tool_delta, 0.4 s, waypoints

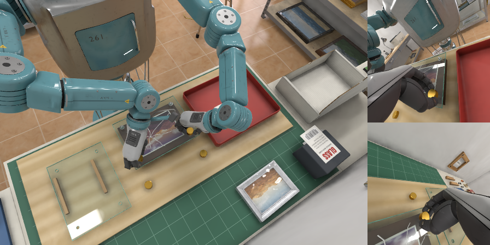R -97 704 225, 0 100 0, -38 0 -93, 17, tips 16 30 124, 25 62 126, 6 62 126. L 66 705 323, 1 100 0, 95 -1 -31, 18, tips 15 -30 124, 24 -63 125, 7 -62 125. Base. Camera 768, 6 89 45, 100 -6 0

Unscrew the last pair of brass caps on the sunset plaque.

R499501499500500416485t500511497i498492498m500494498 L500499499500500419485t501486496i499506499m499507497 B500500500
